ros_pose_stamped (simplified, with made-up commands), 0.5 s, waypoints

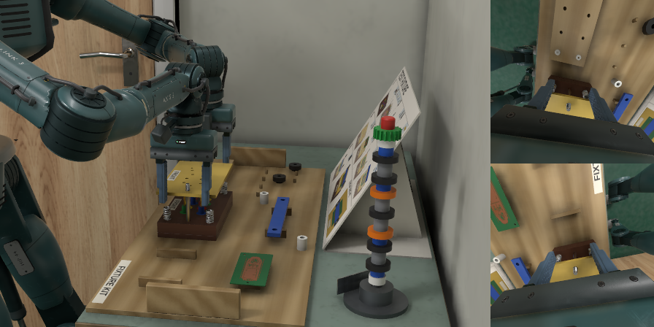R 398 -19 96, -1 -5 -100, -100 1 1, 66. L 401 185 95, 0 3 -100, 100 -1 0, 66. Base. Camera 669 -1205 557, -13 94 -31, 99 14 1
right_pose: {position: {x: 0.3976, y: -0.0192, z: 0.0958}, orientation: {x: 0.702, y: -0.711, z: 0.017, w: 0.021}}
right_gripper: {position: 0.0658}
left_pose: {position: {x: 0.4007, y: 0.1845, z: 0.0951}, orientation: {x: -0.711, y: -0.703, z: -0.009, w: 0.009}}
left_gripper: {position: 0.0659}
base: {forward: 0.0000, left: 0.0000, turn_left: 0.000}

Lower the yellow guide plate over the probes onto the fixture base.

right_pose: {position: {x: 0.3965, y: -0.0054, z: 0.0722}, orientation: {x: 0.702, y: -0.713, z: 0.005, w: 0.005}}
left_pose: {position: {x: 0.3988, y: 0.1710, z: 0.0701}, orientation: {x: -0.714, y: -0.700, z: 0.005, w: -0.004}}
left_gripper: {position: 0.0657}
base: {forward: -0.0001, left: 0.0002, turn_left: 0.000}
